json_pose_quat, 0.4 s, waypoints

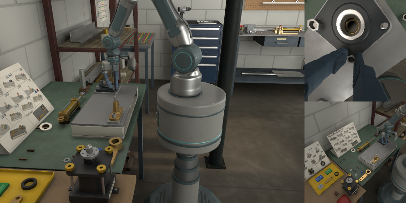R 420 -112 931, -1 0 -100, -87 -50 1, 18. Base. Camera 69 1198 1441, 10 -91 -41, -99 -11 0
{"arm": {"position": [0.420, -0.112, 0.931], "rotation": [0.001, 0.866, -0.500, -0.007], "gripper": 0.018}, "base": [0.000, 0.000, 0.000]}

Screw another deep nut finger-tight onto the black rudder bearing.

{"arm": {"position": [0.418, -0.108, 0.931], "rotation": [0.001, 0.740, -0.672, -0.001], "gripper": 0.000}}
